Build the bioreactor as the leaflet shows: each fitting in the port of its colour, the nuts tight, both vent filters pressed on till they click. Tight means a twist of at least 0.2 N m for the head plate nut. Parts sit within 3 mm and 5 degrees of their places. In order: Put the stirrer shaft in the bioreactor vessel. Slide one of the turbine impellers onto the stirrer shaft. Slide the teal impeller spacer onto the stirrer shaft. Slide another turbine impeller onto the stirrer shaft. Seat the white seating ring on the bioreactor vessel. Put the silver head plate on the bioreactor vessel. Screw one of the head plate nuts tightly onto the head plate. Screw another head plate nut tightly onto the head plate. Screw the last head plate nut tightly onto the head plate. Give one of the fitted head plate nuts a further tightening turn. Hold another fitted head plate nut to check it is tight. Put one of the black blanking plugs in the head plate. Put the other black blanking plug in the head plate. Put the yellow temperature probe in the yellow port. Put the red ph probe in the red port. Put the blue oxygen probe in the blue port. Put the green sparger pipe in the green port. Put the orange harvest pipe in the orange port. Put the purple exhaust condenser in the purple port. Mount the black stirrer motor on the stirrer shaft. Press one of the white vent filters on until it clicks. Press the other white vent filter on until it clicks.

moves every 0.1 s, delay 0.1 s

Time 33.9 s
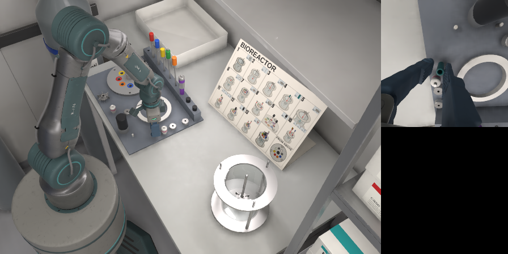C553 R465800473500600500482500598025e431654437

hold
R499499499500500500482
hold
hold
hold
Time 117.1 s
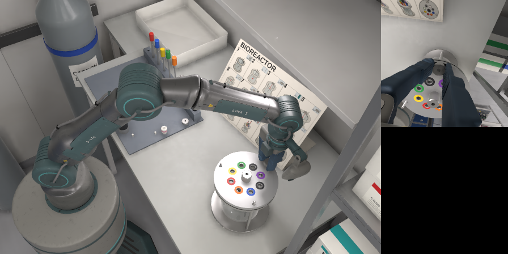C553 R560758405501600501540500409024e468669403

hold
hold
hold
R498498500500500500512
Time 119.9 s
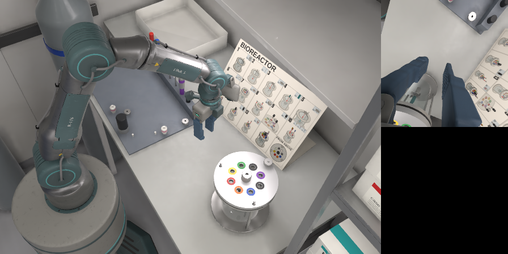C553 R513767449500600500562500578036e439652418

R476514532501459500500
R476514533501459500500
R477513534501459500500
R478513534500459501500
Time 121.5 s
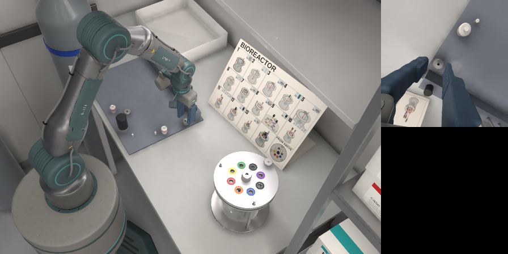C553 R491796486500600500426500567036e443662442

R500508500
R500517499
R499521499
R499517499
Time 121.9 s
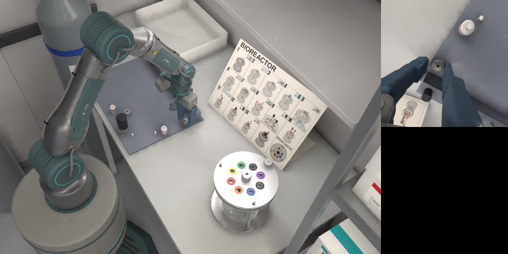C553 R491801486500600500426500567036e445663444

R499509500
hold
hold
hold
R499499500500500500479
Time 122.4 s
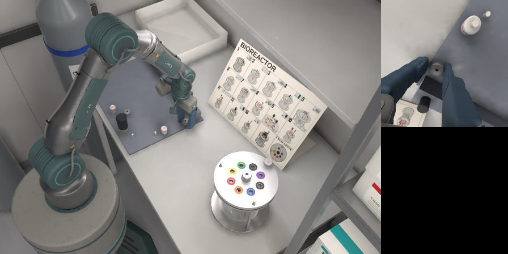C553 R491804486500600500426500567036e447666446

hold
hold
hold
hold
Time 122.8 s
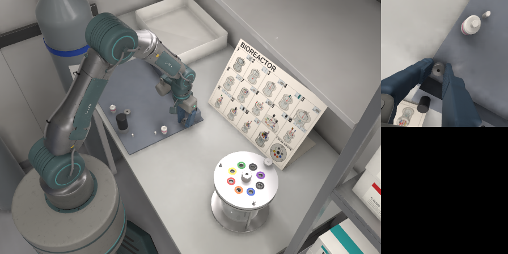C553 R491804486500600500426500567025e447666446

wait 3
R500489496500499500500
R502478492500496500500
R509466478500485500500
R515462465500474500500
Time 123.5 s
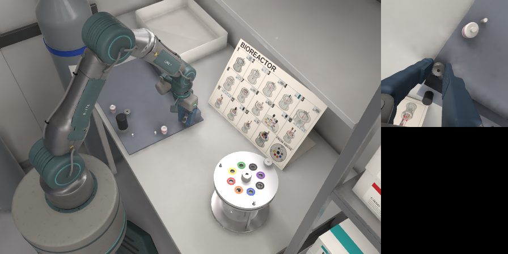C553 R492799484500600500423500564025e445663444

R519460453500465500500
R520460449499460500500
R520460448499458500500
R519461447499458500500
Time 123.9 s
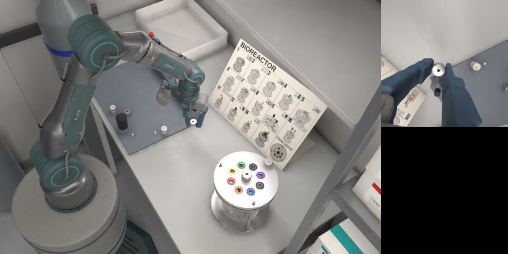C553 R500783466500600501402500519025e441655430

R518461446499458500500
R517460446499457500500
R517460447499457500500
R517461446498458499500
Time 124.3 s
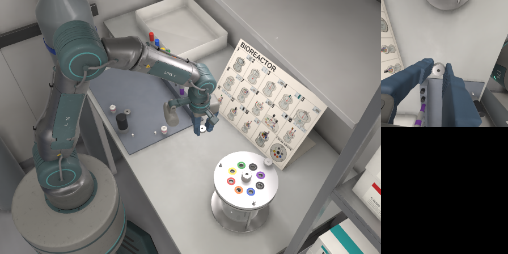C553 R507768445500600502408500460025e435650417

R517462445498458499500
R517464444499458500500
R517469445499461500500
R516476448499467500500
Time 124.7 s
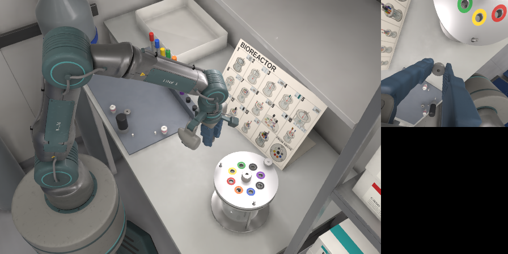C553 R514753423500600501446501416025e430647408

R512486459499478500500
R507494471499489500500
R503499485
hold
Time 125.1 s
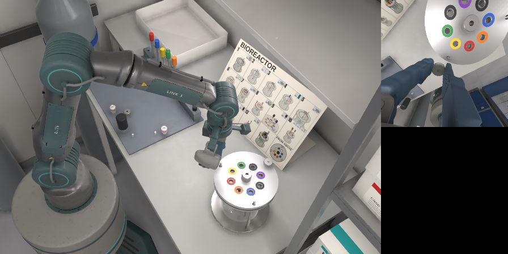C553 R519749408499600501470501405025e431647404

hold
hold
R502503494498500500500
R505507489497500501500
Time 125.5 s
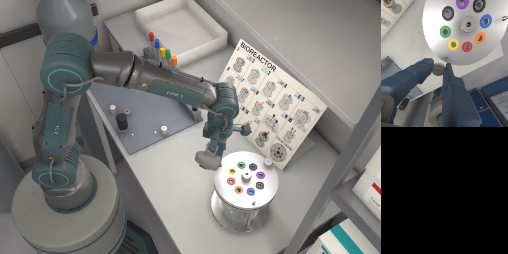C553 R519749407500600500470500405025e431647403

R506511488497500501500
R503511491498500500500
R500510495
R498509498
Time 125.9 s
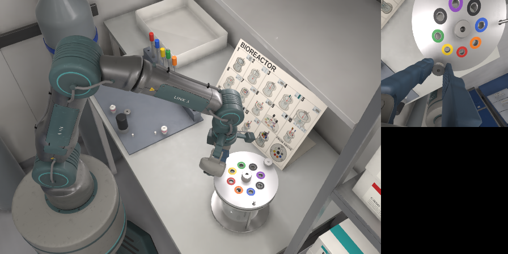C553 R521754403499600497470496405025e436649403

R499509500499500500500
R499507500
R499504500
hold
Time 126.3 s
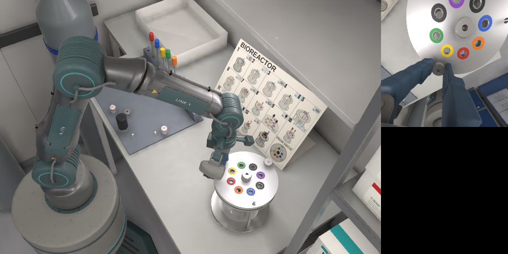C553 R521757403498600495470495405024e437650403

hold
R497500501503513499500
R496500502505527497500
R495500503504542497500
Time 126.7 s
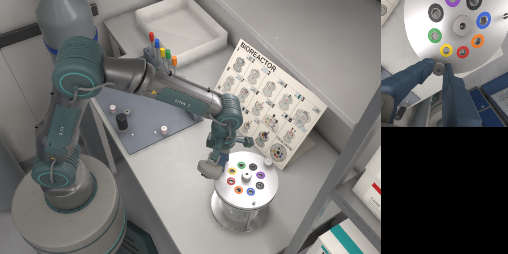C553 R521757403499600498460497408024e437650403

R494500504502551499500
R495500505501557500500
R496500506501558500500
R497500506501558499500
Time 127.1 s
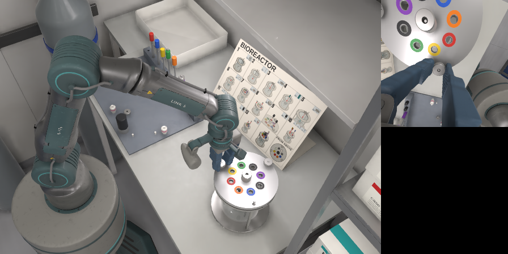C553 R520757405500600500410500457024e435649403

R498500506501558499500
R499500506501559499500
R500500506501559500500
R501500505500558500500
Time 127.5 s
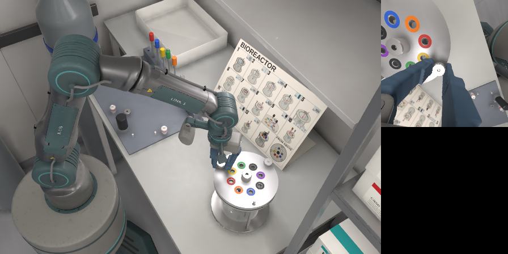C553 R520757407500600500407500537024e435649403

R502500505500558499500
R503500504500559499500
R504500503500559499500
R504500502500558499500
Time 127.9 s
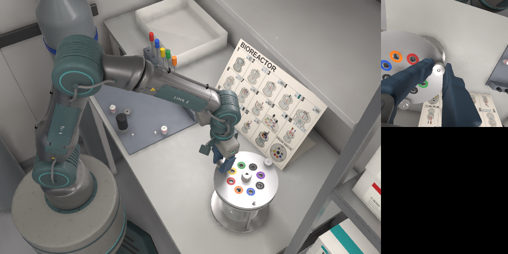C553 R521757409500600500463500593024e437649404

R505500500500558499500
R504500499500558499500
R504500498500559499500
R504500497500559499500
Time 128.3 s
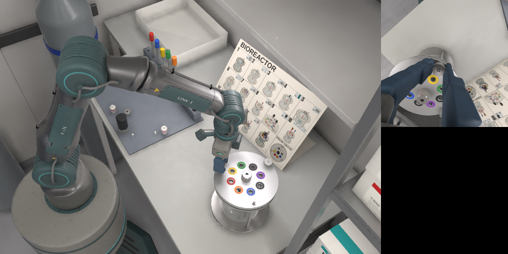C553 R524757409500600500542500591024e439650404

R503500496500559499500
R502500495500558499500
R501500495500558500500
R499500494500559500500
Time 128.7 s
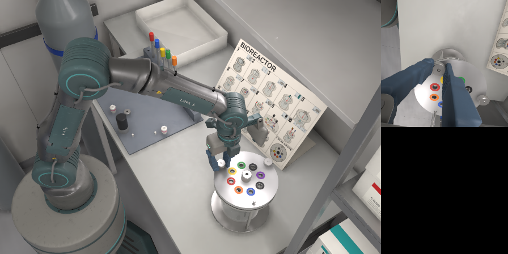C553 R525757407500600501595500532024e440651404

R498500494500559499500
R497500494499559500500
R496500495499558500500
R495500495500558500500
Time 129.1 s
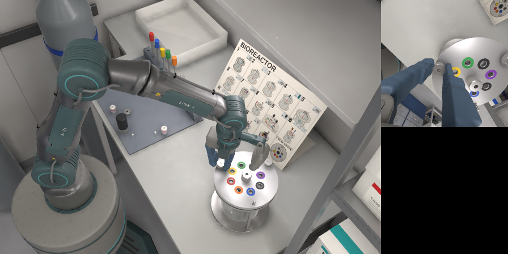C553 R525758405500600501588500452024e440651403

R494500496500557500500
R494500497500547500500
R495500499500534500500
R497500499500519500500
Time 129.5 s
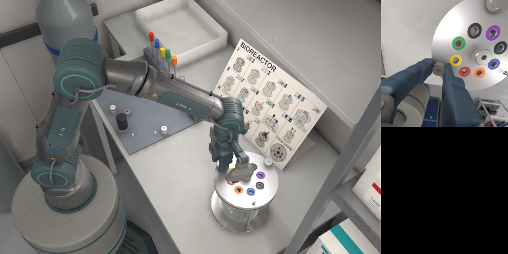C553 R523758403501600501535500407024e438650402

hold
hold
hold
R500500499500492500510
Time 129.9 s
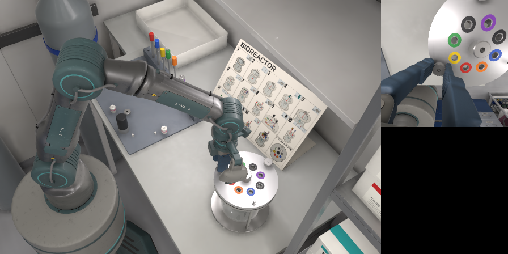C553 R523758403501600501525501403024e438650402

R502500499500481500507
R504500500500464500500
R505500502500449500500
R503499505500441500500
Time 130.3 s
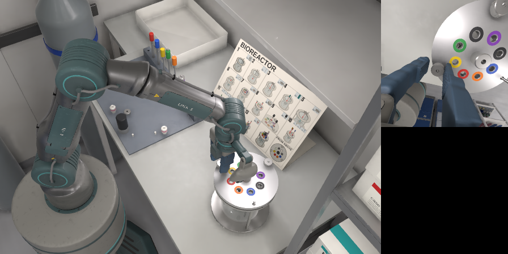C553 R525758403500600501556501417034e439650402

R502498506500440500500
R501498507500440499500
R500498507500440499500
R498498507500440500500
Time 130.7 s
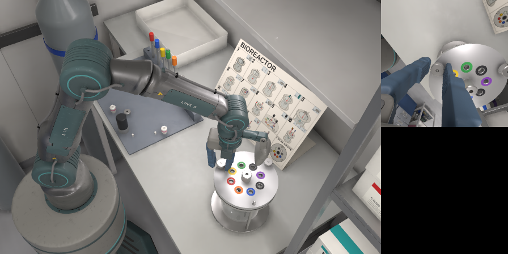C553 R526758406500600500599500487031e441651403

R497498507500441500500
R496499507501441500500
R494499506501440500500
R492499504500440500500
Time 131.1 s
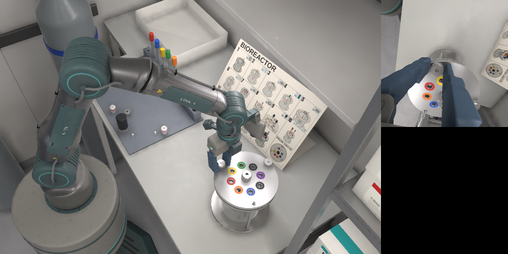C553 R525758409500600500576500565031e440651404

R491498503500440500500
R491498502500440500500
R491499500500440500500
R491499498500440501500
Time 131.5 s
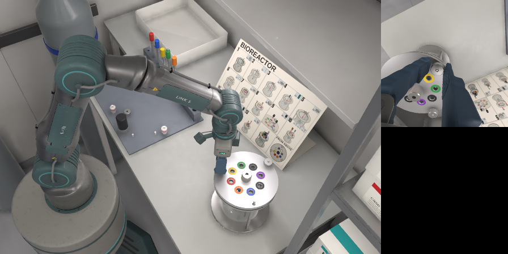C553 R522758410501600500502500600031e438650404

R492499497500441501500
R493498496500441500500
R493499495500440500500
R494499493500440500500
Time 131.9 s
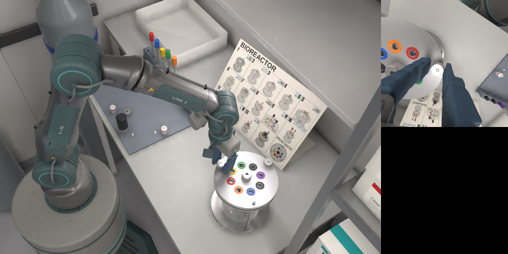C553 R520758409501600500427500569031e436649404

R496499492500440500500
R498499492500440500500
R499498492500440500500
R500499493500440500500
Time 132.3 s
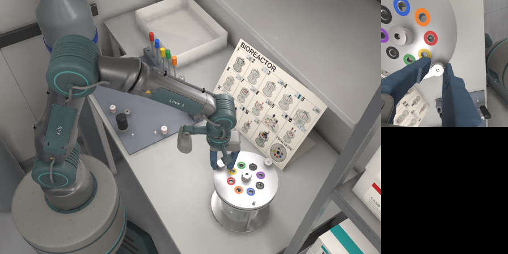C553 R519758406501600501400501491031e434648403

R501499493499440500500
R503499494499440500500
R504498495500442500500
R504499497500450500500
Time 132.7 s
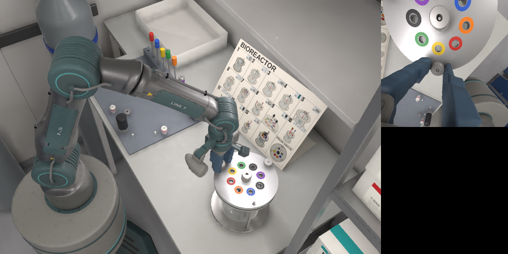C553 R520758403500600500440500420031e436649402

R504499499500461499500
R502498500500477499500
hold
hold
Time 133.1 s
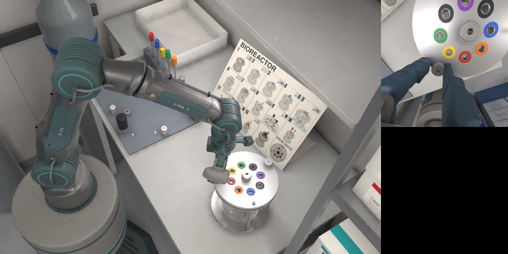C553 R522758403500600501483501401031e437649402

hold
R497499501500513500483
R496499502500527500500
R494499503500542500500
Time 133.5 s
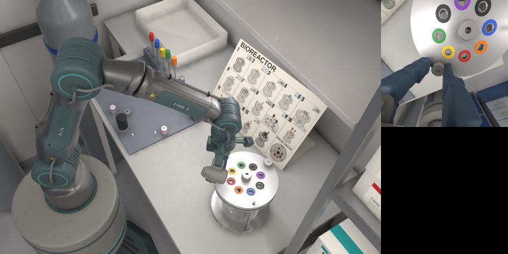C553 R522758403500600501472501404027e437649402

R493499504500552500500
R494498505500559500500
R494498506500560500500
R496498506501560500500
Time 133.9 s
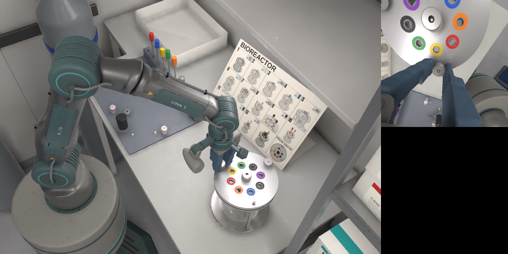C553 R520758404500600500415500447024e436649403

R497498507501560500500
R498498507501560500500
R500498507501559500500
R501498506500559499500
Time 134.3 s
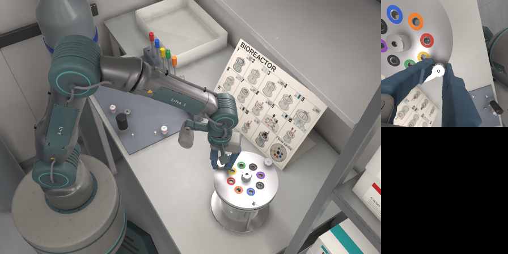C553 R519758407500600500404500528024e435649403

R502498506500559499500
R503498505500560499500
R504498504501560499500
R505498502501560499500
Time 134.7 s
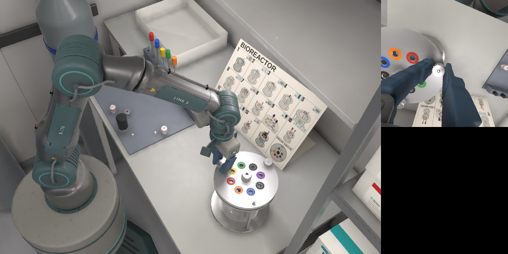C553 R521758409500600500456500590024e437649404

R505498501500559499500
R505498500500559499500
R505498498500560499500
R504498497500560499500
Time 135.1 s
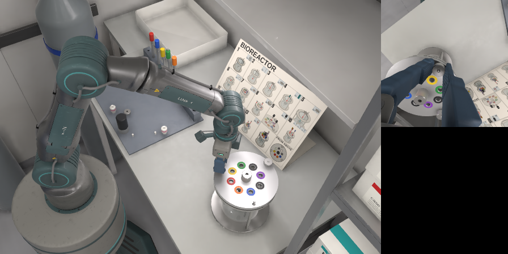C553 R523758409499600500537500593024e439650404

R504498496500560499500
R503498495499559499500
R501498494499559500500
R500498494499560500500
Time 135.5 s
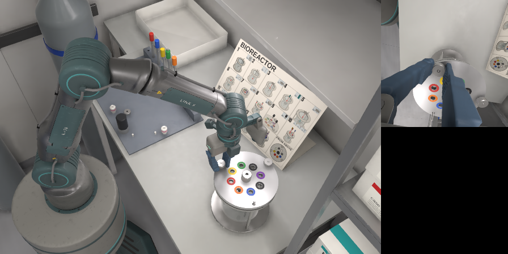C553 R525758407500600501594500535024e440651404

R499498494499560500500
R497498494499560500500
R496498494499560500500
R495498495500560500500
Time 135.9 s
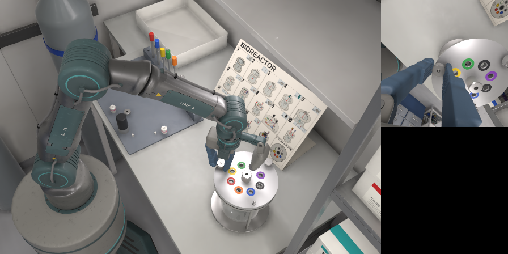C553 R525758405500600501588500453024e440651403

R494498496500557500500
R494498497500547500500
R495498498500534500500
R496498499500519500500
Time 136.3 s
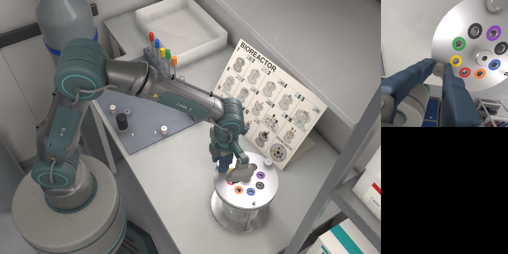C553 R524758403501600501535501406024e438650402

hold
hold
hold
R500498499500492500510
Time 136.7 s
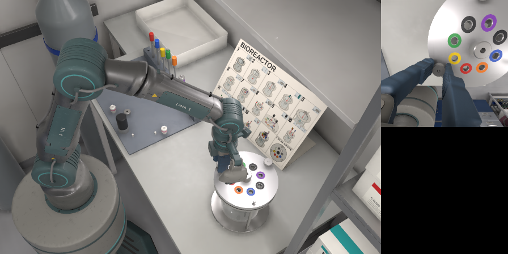C553 R523758403501600501525501403024e438650402

R501498499500481500507
R503498500500464500500
R504498502500449500500
R504498505500441500500
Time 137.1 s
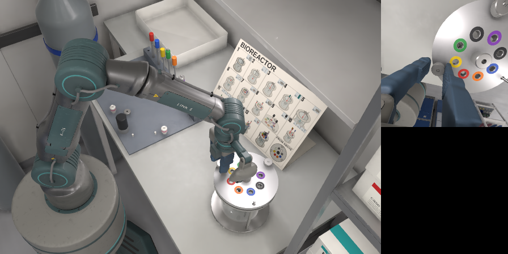C553 R524758403501600501556500417031e439650402

R503498506500440500500
R501499507500440500500
R500499507500440500500
R498499507500440500500
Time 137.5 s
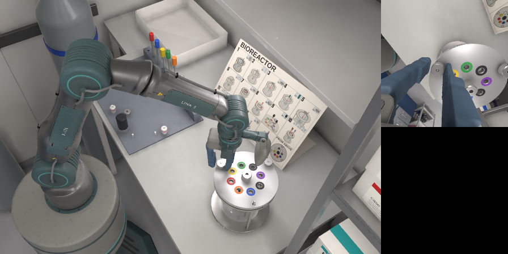C553 R526758406500600501599500487031e441651403

R497498507500441499500
R495499506501441499500
R494498506501440500500
R493498505500440500500
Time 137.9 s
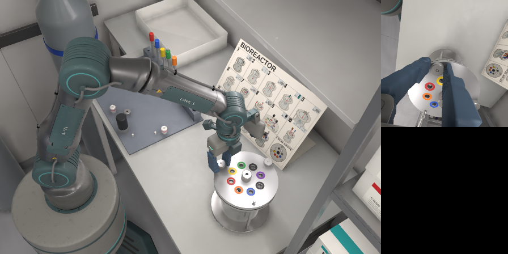C553 R525758408500600500576499565031e440651404

R492498504500440500500
R490499501500440500500
R491499499500440500500
R491499498500440500500
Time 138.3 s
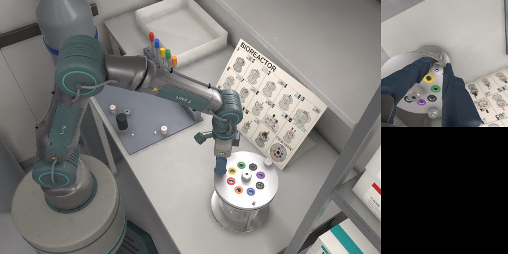C553 R522758410500600500502500600031e438650404

R492499497500441501500
R492498496500441501500
R493498495500440500500
R494499494500440500500
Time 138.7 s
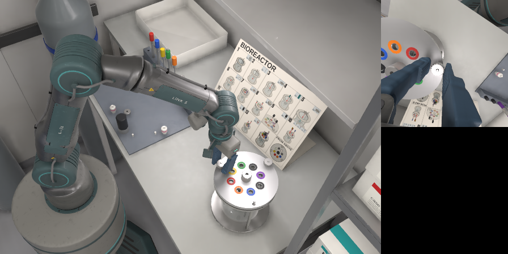C553 R520758409500600500427500569031e436649404

R496499493500440500500
R498499492500440500500
R499499492500440500500
R500499492500440500500
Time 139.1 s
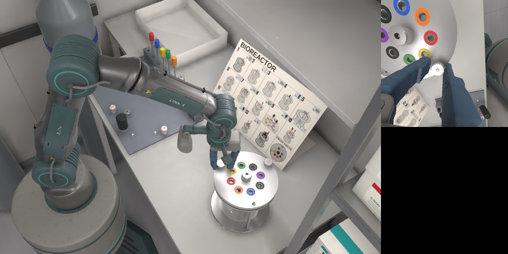C553 R519758406500600501400500491031e435648403

R502498493500440500500
R504498494500440500500
R504499495499442499500
R504499497499450499500
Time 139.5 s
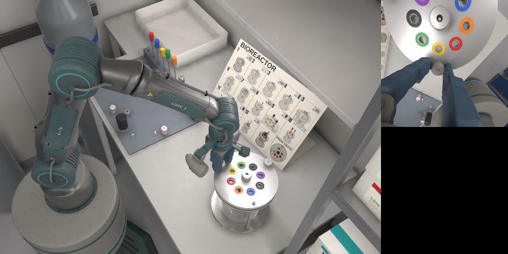C553 R520758403500600501440501420031e436649402

R503498499500461499500
R502498500500477500500
hold
R499499500
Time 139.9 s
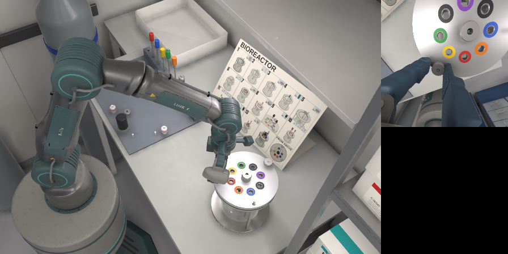C553 R522758403500600500483500401031e437649402

hold
hold
R497499501500513500483
R496499502500526500500
R494499503500542500500
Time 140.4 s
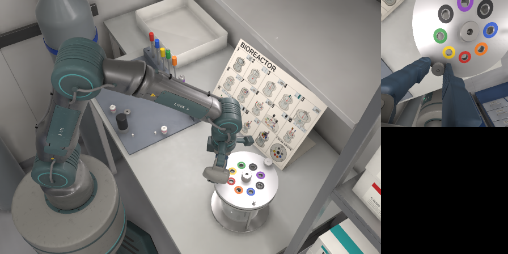C553 R522758403500600500478500403029e437649402

R493499504500553500500
R494499505500559500500
R495499506501560499500
R496499507501560499500
